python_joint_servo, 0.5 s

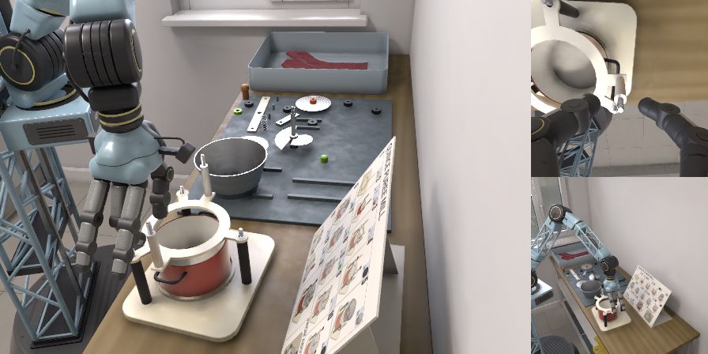R joints 22 34 -53 108 33 54 25, 347 -542 230, 0 -1 -100, -44 -90 0, 43, tips 0 -34 175, 30 125 157, 0 32 178, -30 124 157. Torso joints 485. Base. Camera 494 -1171 711, 6 83 -56, 99 -12 -7
arm.servo_j([0.385, 0.590, -0.920, 1.891, 0.579, 0.945, 0.445])
arm.gripper.move(0.043)
arm.move_thumb(0.000, -0.034, 0.175)
arm.move_index(0.030, 0.125, 0.157)
arm.move_middle(0.000, 0.032, 0.178)
arm.move_ring(-0.030, 0.124, 0.157)
torso.move(0.485)
base.move(0.000, 0.000, 0.000)

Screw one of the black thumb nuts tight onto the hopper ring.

arm.servo_j([0.202, 0.517, -0.971, 1.922, 0.517, 0.972, 0.606])
arm.gripper.move(0.042)
arm.move_thumb(0.000, -0.034, 0.176)
arm.move_ring(-0.030, 0.125, 0.157)
